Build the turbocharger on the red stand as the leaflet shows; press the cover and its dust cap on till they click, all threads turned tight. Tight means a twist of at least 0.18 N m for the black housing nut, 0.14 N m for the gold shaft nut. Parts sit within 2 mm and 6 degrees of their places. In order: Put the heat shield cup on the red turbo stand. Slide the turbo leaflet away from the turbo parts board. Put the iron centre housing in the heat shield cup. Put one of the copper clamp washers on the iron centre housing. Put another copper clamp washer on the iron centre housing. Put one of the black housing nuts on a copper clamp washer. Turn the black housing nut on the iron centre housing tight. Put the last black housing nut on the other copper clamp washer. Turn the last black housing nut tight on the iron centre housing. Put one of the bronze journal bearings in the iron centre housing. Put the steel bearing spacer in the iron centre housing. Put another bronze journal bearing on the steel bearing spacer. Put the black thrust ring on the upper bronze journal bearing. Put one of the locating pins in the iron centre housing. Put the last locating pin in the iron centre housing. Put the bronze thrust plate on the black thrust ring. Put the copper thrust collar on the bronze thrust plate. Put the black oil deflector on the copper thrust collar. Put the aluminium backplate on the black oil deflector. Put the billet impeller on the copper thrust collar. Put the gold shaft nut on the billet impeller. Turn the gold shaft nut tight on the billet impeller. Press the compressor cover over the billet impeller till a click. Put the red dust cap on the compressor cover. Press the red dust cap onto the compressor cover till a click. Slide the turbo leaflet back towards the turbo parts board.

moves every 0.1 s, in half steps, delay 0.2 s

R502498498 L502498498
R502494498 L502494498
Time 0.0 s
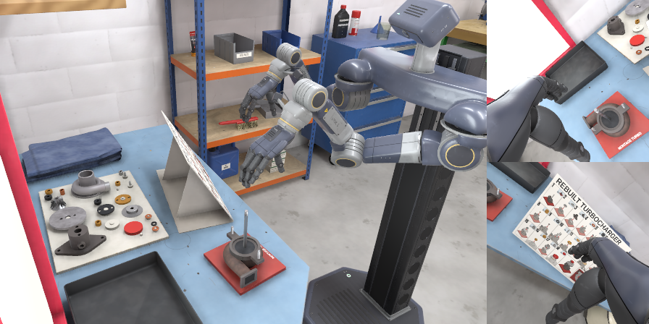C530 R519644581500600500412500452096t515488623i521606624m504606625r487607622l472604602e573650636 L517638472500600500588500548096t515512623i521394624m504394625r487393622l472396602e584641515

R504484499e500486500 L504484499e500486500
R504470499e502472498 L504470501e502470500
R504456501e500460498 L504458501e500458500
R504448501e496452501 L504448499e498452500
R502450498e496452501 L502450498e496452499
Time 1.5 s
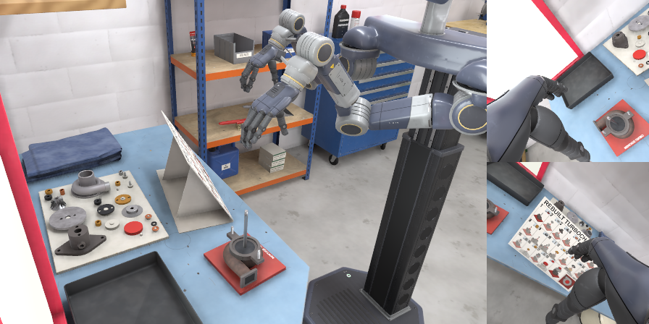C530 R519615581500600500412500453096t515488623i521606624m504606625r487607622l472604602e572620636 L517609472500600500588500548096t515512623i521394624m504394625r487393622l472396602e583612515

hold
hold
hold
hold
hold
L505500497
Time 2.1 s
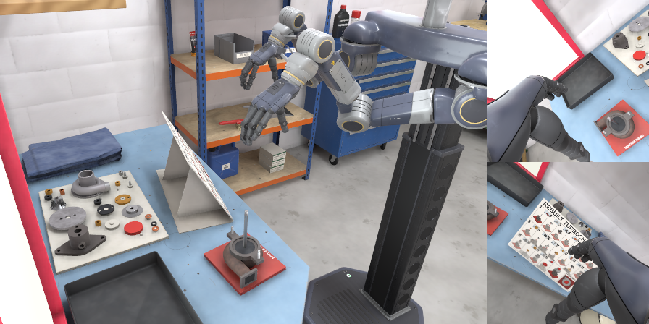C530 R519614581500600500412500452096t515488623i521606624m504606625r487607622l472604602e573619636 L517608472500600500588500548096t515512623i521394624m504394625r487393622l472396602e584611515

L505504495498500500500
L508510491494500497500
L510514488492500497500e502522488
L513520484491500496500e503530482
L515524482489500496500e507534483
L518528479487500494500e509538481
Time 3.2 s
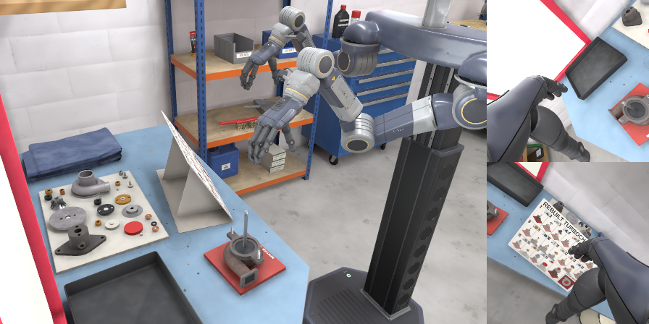C530 R519614581500600500412500452096t515488623i521606624m504606625r487607622l472604602e573619636 L523620464509598481589501546096t515512623i521394624m504394625r487393622l472396602e588628506

L538554478478506484500e535556464
L542558479479508482500e539558462
L546560480479508480500e546556461
L552564483482510478500e554556459
L557568486482512478500e562554458
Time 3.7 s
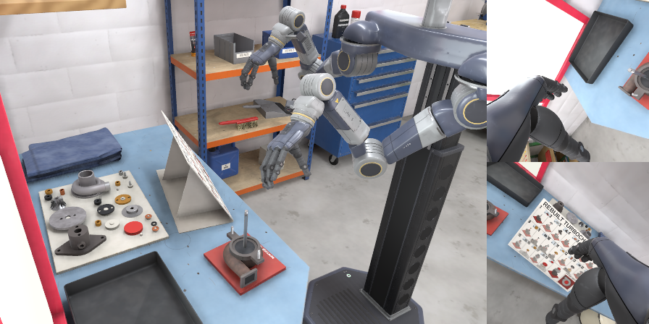C530 R519614581500600500412500452096t515488623i521606624m504606625r487607622l472604602e573619636 L533635457522589460591496541096t515512623i521394624m504394625r487393622l472396602e599645496

L563572489482514474500e568550461
L570572492485516473500e574546462
L576574497487518471500e580540464
L581574502487518469500e585534467
L588574506492518468500e591526470
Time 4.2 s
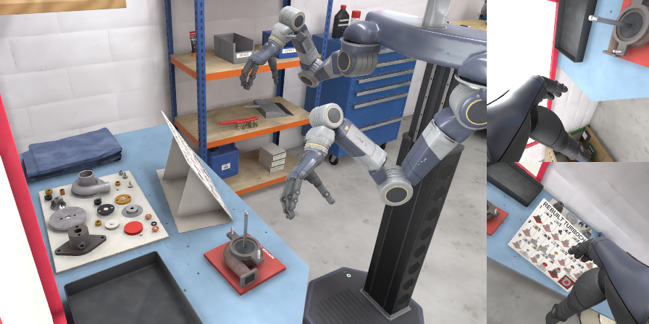C530 R519614581500600500412500452096t515488623i521606624m504606625r487607622l472604602e573619636 L551655454535574442593480530096t515512623i521394624m504394625r487393622l472396602e620658485

L596574511496520467500e594520472
L603572516498520465500e598514477
L608568521500520465500
L613562526504518464500
L619558527508516465500
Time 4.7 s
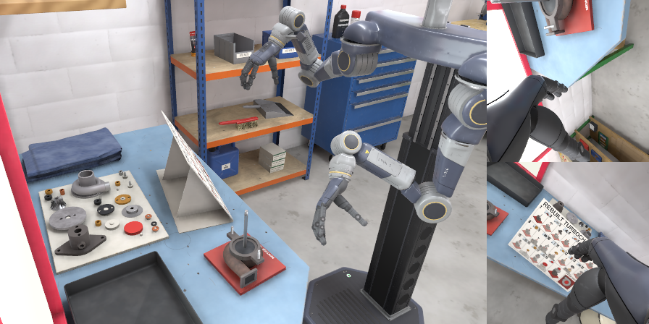C530 R519614581500600500412500452096t515488623i521606624m504606625r487607622l472604602e573619636 L577675457543557430587452514096t515512623i521394624m504394625r487393622l472396602e647663478

L624554524512508466500e598482499
L628552521516498466500e596476511
L633550520520488469500e591470516
L635544520520482469500e586464518
L634534522517478471500e579460522
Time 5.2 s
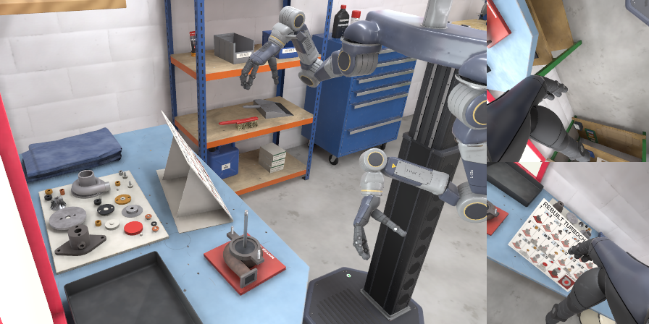C530 R519614581500600500412500452096t515488623i521606624m504606625r487607622l472604602e573619636 L612690464555549433567426501096t515512623i521394624m504394625r487393622l472396602e675657479

L629524527517476473500e574456528
L624516536519476473500e568452530
L618508546519476475500
L609502552518476477500
L601498561522476480500e549448523
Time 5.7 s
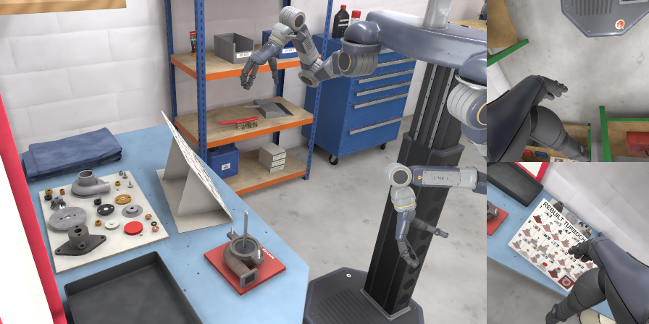C530 R519614581500600500412500452096t515488623i521606624m504606625r487607622l472604602e573619636 L648697473580541455545411498096t515512623i521394624m504394625r487393622l472396602e695644486

L592494567524476482500e544448516
L583490570524476482500e539452511
L577484569522476482500e533454508
L568480565519478483500e530456505
L559476557517480485500e526458505
